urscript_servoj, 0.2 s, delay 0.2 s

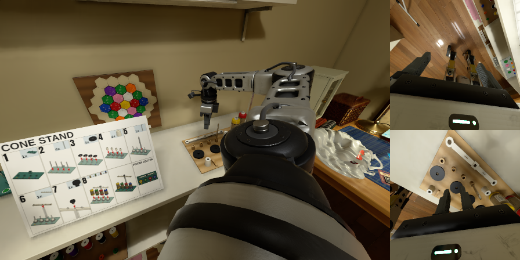R joints 74 103 -86 82 -85 78 -30, 263 -637 153, 0 0 -100, 16 -99 0, 24. L joints 134 42 -116 122 120 -80 69, 340 149 309, 0 0 -100, 0 -100 0, 110. Torso joints 469. Base. Head -66 35. Camera 76 -80 539, 33 -74 -58, -91 -41 0
servoj([1.2885, 1.7955, -1.5039, 1.4376, -1.4829, 1.3698, -0.5251]) # right
rq_move(199) # right
servoj([2.3427, 0.7383, -2.0190, 2.1223, 2.1017, -1.3957, 1.2072]) # left
rq_move(0) # left
set_torso([0.469])
set_base([0.000, 0.000, 0.0000])
set_head([-1.1483, 0.6192])

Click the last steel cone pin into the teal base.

servoj([1.2673, 1.7809, -1.5180, 1.1973, -1.4216, 1.3651, -0.7918]) # right
set_base([0.000, 0.000, -0.0001])
set_head([-1.1463, 0.6189])
